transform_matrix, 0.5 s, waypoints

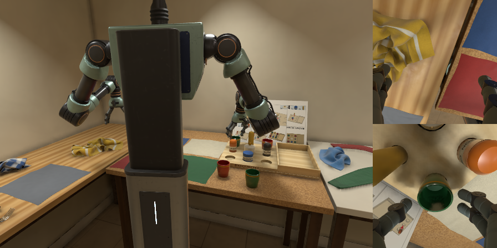R 440 -330 92, 18 11 -98, -52 85 0, 68, tips 0 -43 145, 12 42 146, -12 42 146. L 406 358 178, 0 -1 -100, 0 -100 1, 126, tips 0 75 145, 12 -74 147, -12 -74 147. Base. Camera -780 -185 510, 95 11 -28, 11 -99 -2
right matrix: -0.834 -0.521 0.179 0.440 -0.509 0.853 0.111 -0.330 -0.211 0.001 -0.978 0.092; gripper: 0.068; thumb: 0.000 -0.043 0.145; index: 0.012 0.042 0.146; middle: -0.012 0.042 0.146
left matrix: 1.000 0.000 0.003 0.406 0.000 -1.000 -0.005 0.358 0.003 0.005 -1.000 0.178; gripper: 0.126; thumb: 0.000 0.075 0.145; index: 0.012 -0.074 0.147; middle: -0.012 -0.074 0.147
base: 0.000 0.000 0.000

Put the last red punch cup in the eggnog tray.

right matrix: -0.834 -0.522 0.178 0.439 -0.510 0.853 0.111 -0.330 -0.209 0.002 -0.978 0.171; gripper: 0.069; thumb: 0.000 -0.044 0.145
left matrix: 1.000 0.000 0.002 0.406 0.000 -1.000 -0.005 0.358 0.002 0.005 -1.000 0.244
